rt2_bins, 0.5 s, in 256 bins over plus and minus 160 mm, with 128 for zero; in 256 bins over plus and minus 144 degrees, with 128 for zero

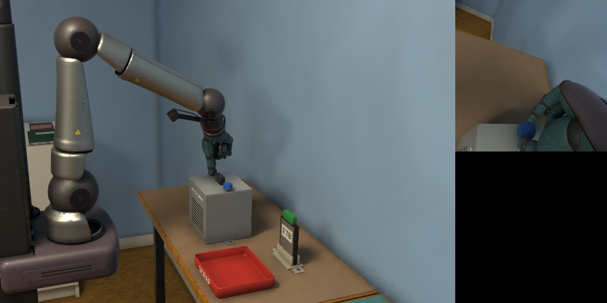R 445 115 1002, 0 -2 -100, 49 87 -1, 8, tips 15 32 124, 15 65 125, 6 45 63, -10 43 56, -22 42 51. Camera -39 -1246 1493, 35 89 -29, 93 -36 1

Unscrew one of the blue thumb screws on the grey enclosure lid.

0 128 128 128 128 128 184 255 128 128 128 128 128 128 128 128 128 128 128 128 128 128 128
